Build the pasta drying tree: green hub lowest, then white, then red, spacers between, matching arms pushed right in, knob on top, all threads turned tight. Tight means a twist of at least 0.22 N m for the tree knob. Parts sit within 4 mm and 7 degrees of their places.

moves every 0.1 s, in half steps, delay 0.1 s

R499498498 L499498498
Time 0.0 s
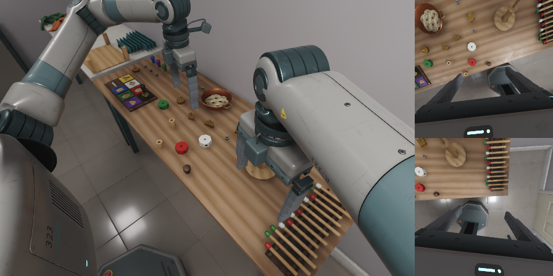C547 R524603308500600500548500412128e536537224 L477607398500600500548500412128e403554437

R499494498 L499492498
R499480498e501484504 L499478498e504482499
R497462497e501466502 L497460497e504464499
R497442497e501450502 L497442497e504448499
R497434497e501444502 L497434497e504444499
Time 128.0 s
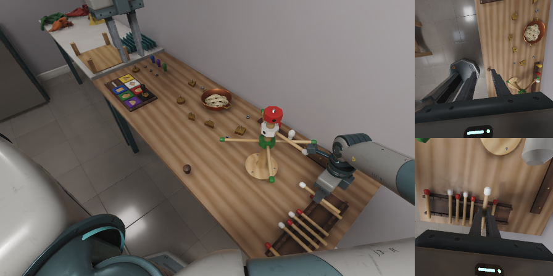C547 R580666340501600500576499565011e584563263 L440576406500600500576500565044e355517407

R382376555e488436549
R377382561e483442566
R376392570e477442583
R375400579e471446596
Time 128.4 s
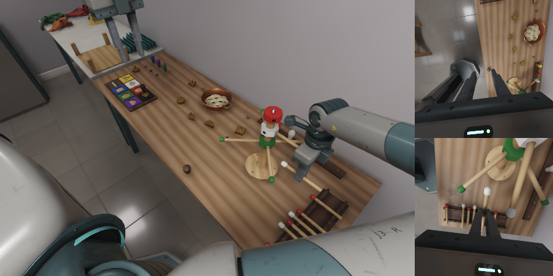C547 R563650349501600500576500565011e582552271 L440576407500600500576500565044e355517407

R376412592e462448612
R375424602e452454626
R379436614e441460636
R382450621
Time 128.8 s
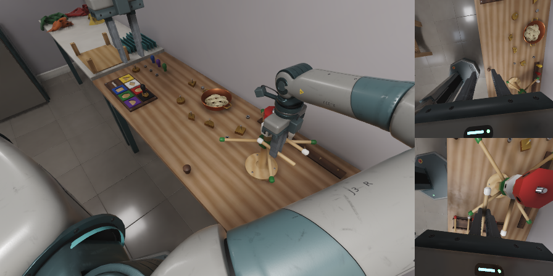C547 R542635367500600499576500565011e574544290 L440576407500600500576500565044e355517407

R388460632
R393470639
R405482645
R421494647
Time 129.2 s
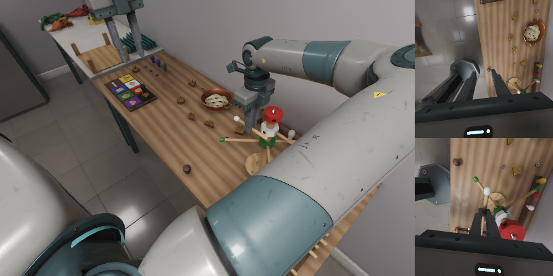C547 R527631387500600499576501565011e561542313 L440576407500600500576500565044e355517407

R457512639
R494528619
R533542586
R559548553
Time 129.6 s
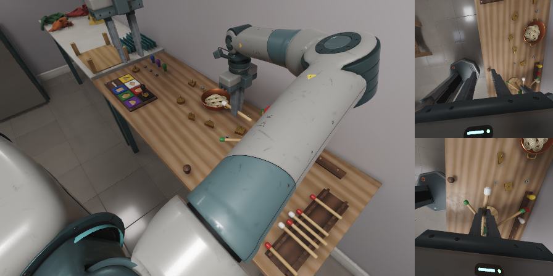C547 R523636409500600498576501565011e549548329 L440576407500600500576500565044e355517407

R565540515
R555528489
R536516481
hold
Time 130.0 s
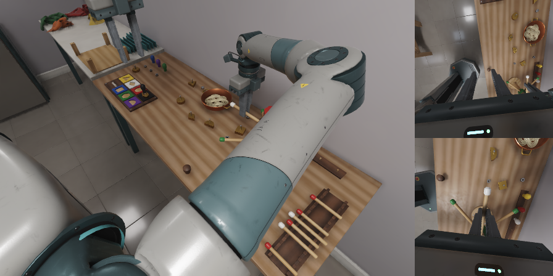C547 R531640409500600500576500565011e551553328 L440576407500600500576500565044e355517407

hold
hold
hold
hold
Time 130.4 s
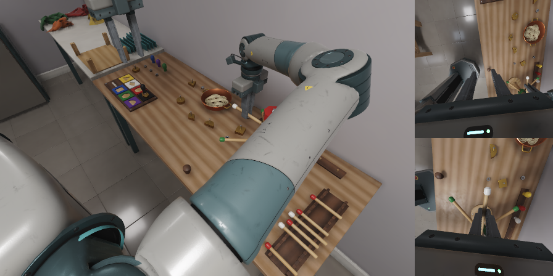C547 R532641409500600499576500565011e551553328 L440576407500600500576500565044e355517407

hold
hold
R501496496
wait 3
R504498492
R507498489
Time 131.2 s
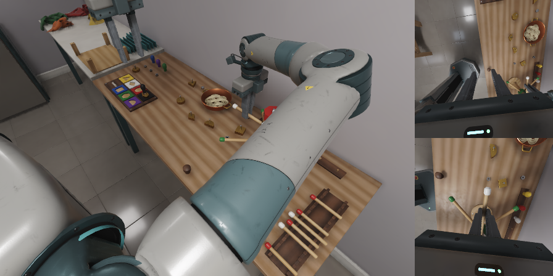C547 R532641408500600499576500565011e551553328 L440576407500600500576500565044e355517407

R510498486
R512498485
R513498483
R516498479
